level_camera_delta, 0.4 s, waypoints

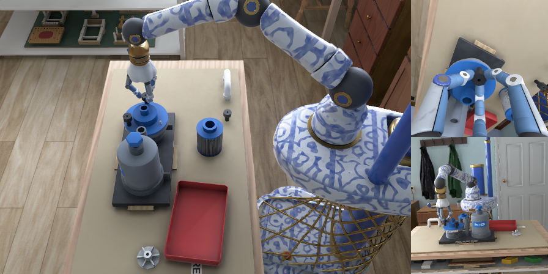R -196 915 902, -1 100 0, 100 1 -4, 22, tips 0 -19 146, 16 9 146, -16 10 145. Base. Camera 1874, 0 78 62, 100 0 0

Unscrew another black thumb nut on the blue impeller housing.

R500499499500501500504t500497500i502502500m498502500 B500500500
